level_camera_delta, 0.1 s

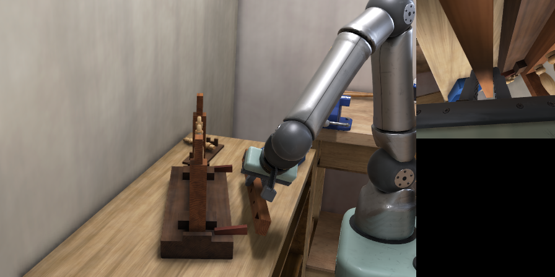R 121 483 1026, -21 72 66, -96 -27 -1, 21. Base. Camera 568, 1 34 94, 100 -2 0

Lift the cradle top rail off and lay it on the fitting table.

R501532500500500475479
